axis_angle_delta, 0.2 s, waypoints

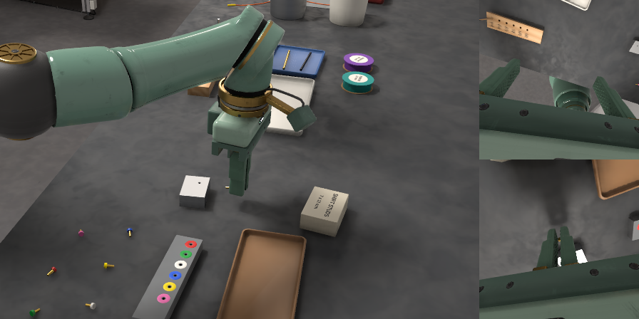R 628 -23 34, -2 -1 -100, -24 -97 2, 6. L 526 242 242, 0 0 -100, 0 -100 0, 110. Camera 679 -782 563, -6 84 -54, 100 9 3

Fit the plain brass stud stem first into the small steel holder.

right position: 0.0 -0.1 0.8; rotation: 0.88 -0.19 0.44 0.1; gripper: 0.4
left position: 0.0 0.0 0.0
